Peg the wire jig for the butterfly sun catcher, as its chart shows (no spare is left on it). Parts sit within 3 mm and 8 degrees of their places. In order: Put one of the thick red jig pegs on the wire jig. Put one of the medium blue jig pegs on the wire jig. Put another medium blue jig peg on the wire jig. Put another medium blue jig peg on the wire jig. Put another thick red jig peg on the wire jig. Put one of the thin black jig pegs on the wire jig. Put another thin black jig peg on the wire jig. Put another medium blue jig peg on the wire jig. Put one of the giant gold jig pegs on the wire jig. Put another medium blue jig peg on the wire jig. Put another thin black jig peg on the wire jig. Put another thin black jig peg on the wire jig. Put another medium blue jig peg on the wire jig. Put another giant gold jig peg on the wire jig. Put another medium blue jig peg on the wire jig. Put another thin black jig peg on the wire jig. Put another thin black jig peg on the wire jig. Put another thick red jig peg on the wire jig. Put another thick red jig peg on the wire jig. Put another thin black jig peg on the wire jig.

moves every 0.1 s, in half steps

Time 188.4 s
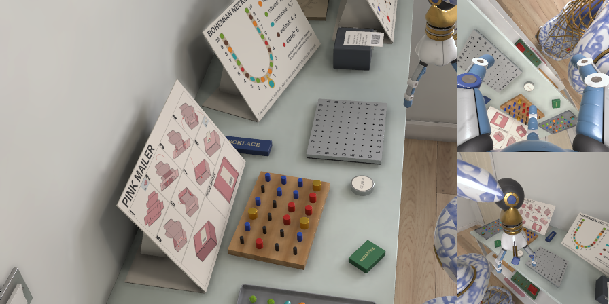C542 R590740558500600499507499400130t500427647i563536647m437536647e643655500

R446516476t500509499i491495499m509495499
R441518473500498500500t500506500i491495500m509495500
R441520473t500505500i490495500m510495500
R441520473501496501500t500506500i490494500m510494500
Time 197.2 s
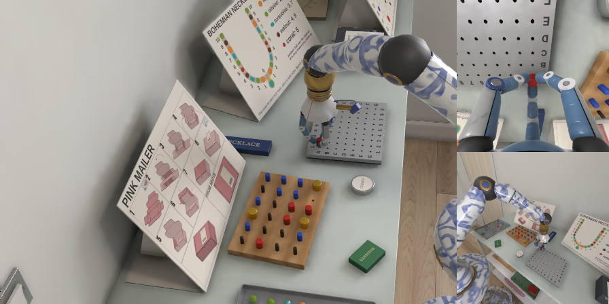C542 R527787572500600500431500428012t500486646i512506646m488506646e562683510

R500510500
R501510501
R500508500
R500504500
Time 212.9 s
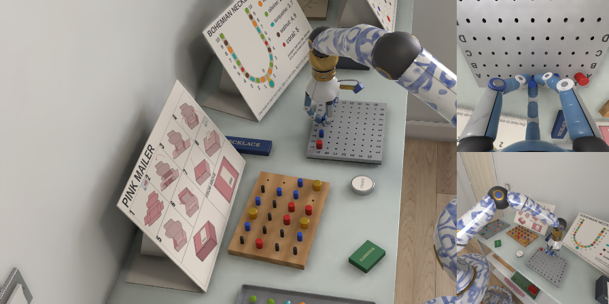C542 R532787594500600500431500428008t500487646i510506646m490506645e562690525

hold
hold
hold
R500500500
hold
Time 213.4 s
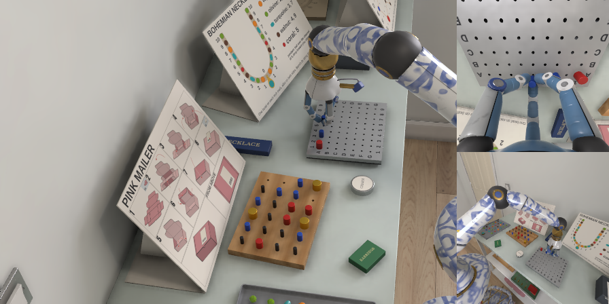C542 R532787594500600500431500428008t500487646i510506646m491506646e562690525

R501502499
R501504499
R499506499
R500510500
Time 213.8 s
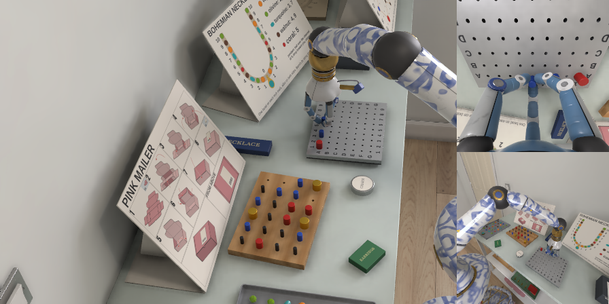C542 R532788593500600500431500428008t500487646i510506646m491506646e562690525

R500510500
R500510500t500511494i487491492m511492494
R500510500
R500508500
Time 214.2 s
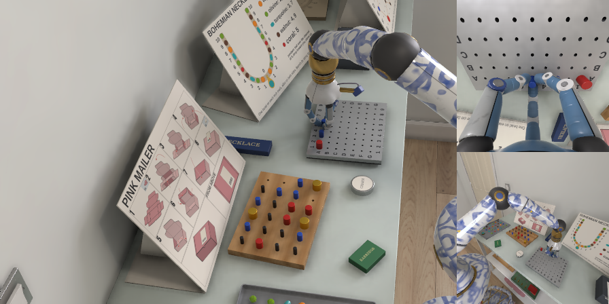C542 R532790593500600500431500428008t500487646i510506646m490506646e562691526

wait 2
Rt500506497i493495496m506495497
R500502500t500501500i499499500m501500500
Rt500499500i501500500m499500500
Rt500499500i501501500m499501500
Rt500498500i502501500m498501500
R500500500t500498500i503502500m498501500
R500494500t500491500i509505500m491505500
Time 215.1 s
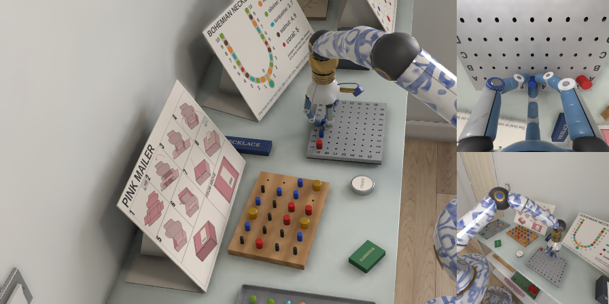C542 R532790593500600500431500428013t500484647i512507646m488507646e562691526

R500484500t500491500i511506500m490505500
R500466500t500494500i508504500m493504500
R497452494i503502500
R490450471
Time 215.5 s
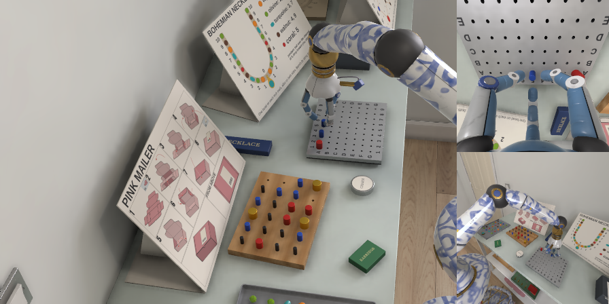C542 R532783593500600500431500428032t500476647i521512646m480512646e563688524

R482456444
R471472419e499470439
R464490406e495476432
R462498400e498480435
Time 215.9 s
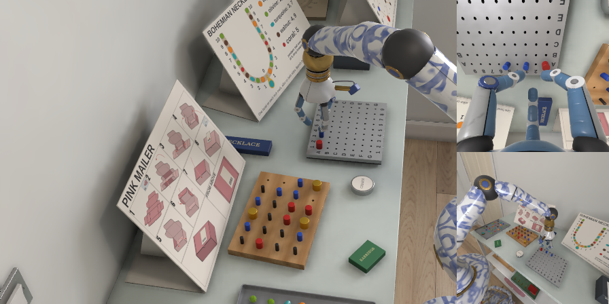C542 R526777577500600501431500428032t500476647i521512646m480512646e564681512

R463500399e502482439
R463500399e503484441
R463500399e503488444
R464504406e503492449
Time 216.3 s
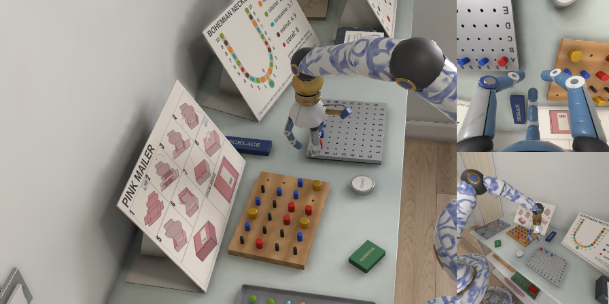C542 R518777554500600501431501428032t500476647i521512646m480512646e565677498

R469510415e501498456
R475518433e496504466
R481524452e493508477
R491524475e492508491
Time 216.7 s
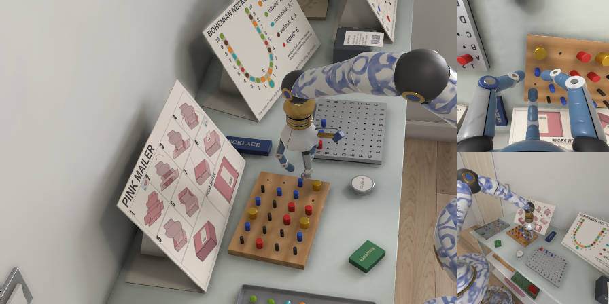C542 R513781539500600501431501428032t500476647i521512646m480512646e564678490

R498520491499500501500e492508500
R500510500
hold
R500500500
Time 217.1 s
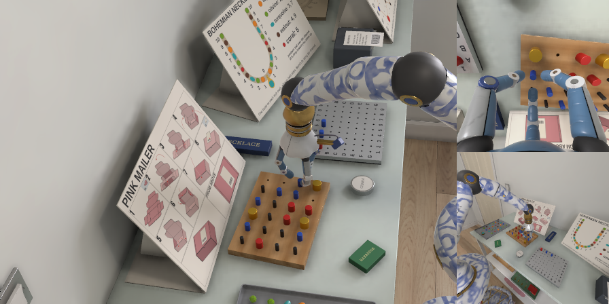C542 R512784538500600500431500428032t500476647i521512646m480512646e563679490

hold
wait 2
R500512500t500505500i497498500m504498500
R499524501
R499522501t500505500i497498500m504498500
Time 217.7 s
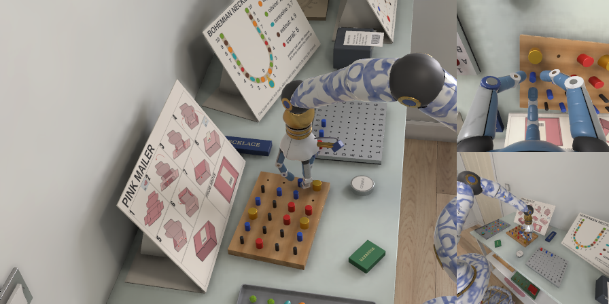C542 R512786538500600500431500428026t500480647i519511646m482511647e562680490

R500514500t500505500i496498500m504497500
Rt500505500i496498500m504497500
R500502500t500505500i496498500m504497500
Rt500505500i496498500m504498500
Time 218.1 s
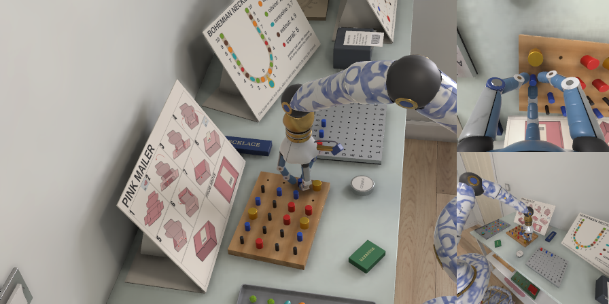C542 R512788538500600500431500428016t500486647i515509646m486508647e562681490

Rt500505500i496498500m504498500
Rt500505500i496498500m504498500
R500498500t500501500i500499500m501499500
R500488500t500504497i495497497m506497496
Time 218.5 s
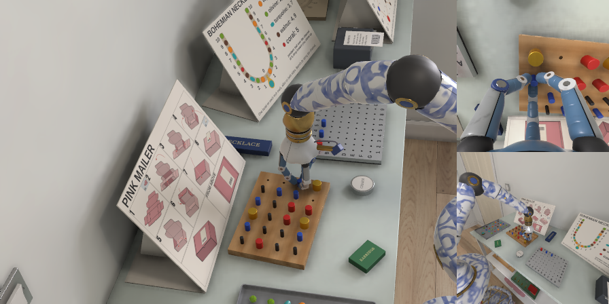C542 R512788538500600500431500428011t500489648i513508647m488507648e562681490

R500474500t500508495i490494494m511494493
R501458501t500511494i486492492m514492491
R504448507
R512450535
